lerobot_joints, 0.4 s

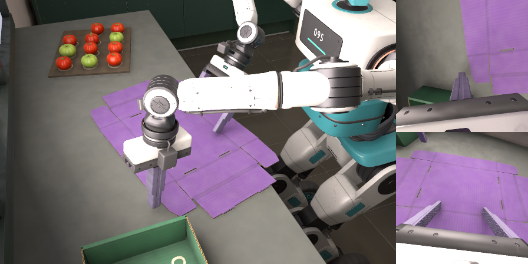R joints 129 14 -126 123 -114 48 100, 463 -1 20, 57 22 -79, 36 -93 0, 128. L joints 112 24 -126 49 -63 78 -50, 651 292 40, 14 6 -99, -92 -36 -15, 0. Torso joints 213. Base. Camera 689 837 673, -19 -75 -63, -97 24 0
{"right_j1.pos": 129.2, "right_j2.pos": 14.0, "right_j3.pos": -125.6, "right_j4.pos": 123.4, "right_j5.pos": -114.5, "right_j6.pos": 47.9, "right_j7.pos": 100.0, "right_grip.pos": 100, "left_j1.pos": 111.7, "left_j2.pos": 23.8, "left_j3.pos": -125.8, "left_j4.pos": 49.2, "left_j5.pos": -63.4, "left_j6.pos": 77.6, "left_j7.pos": -50.3, "left_grip.pos": 0, "t1.pos": 213.0, "forward.pos": 0.0, "left.pos": 0.0, "turn_left.pos": 0.0}

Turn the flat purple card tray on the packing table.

{"right_j1.pos": 130.2, "right_j2.pos": 14.0, "right_j3.pos": -124.7, "right_j4.pos": 119.6, "right_j5.pos": -105.0, "right_j6.pos": 46.6, "right_j7.pos": 91.3, "right_grip.pos": 100, "left_j1.pos": 110.3, "left_j2.pos": 24.2, "left_j3.pos": -125.8, "left_j4.pos": 50.6, "left_j5.pos": -64.0, "left_j6.pos": 75.7, "left_j7.pos": -49.2, "left_grip.pos": 0, "t1.pos": 212.5, "forward.pos": 0.0, "left.pos": 0.0, "turn_left.pos": 0.0}
